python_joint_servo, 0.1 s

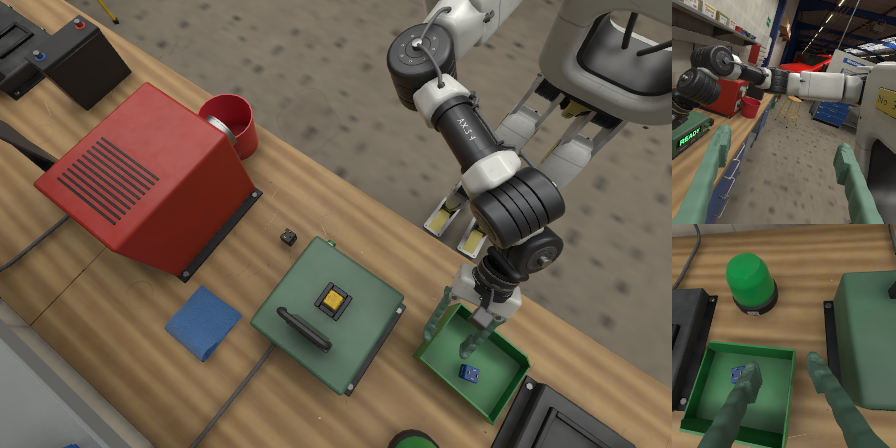R joints 92 9 -72 74 -69 -47 -53, 724 -20 1055, 59 11 -80, 17 -99 -1, 56. L joints 28 75 -9 139 -25 33 -95, 348 160 1297, 4 -99 -10, -98 -6 17, 124. Torso joints 537. Camera 845 -186 1726, -26 -20 -94, -58 81 -1
right.servo_j([1.602, 0.151, -1.262, 1.288, -1.198, -0.820, -0.933])
right.gripper.move(0.056)
left.servo_j([0.486, 1.304, -0.150, 2.433, -0.436, 0.576, -1.652])
left.gripper.move(0.124)
torso.move(0.537)

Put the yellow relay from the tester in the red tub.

right.servo_j([1.604, 0.252, -1.238, 1.358, -1.240, -0.814, -0.907])
right.gripper.move(0.060)
left.servo_j([0.488, 1.303, -0.150, 2.433, -0.437, 0.575, -1.652])
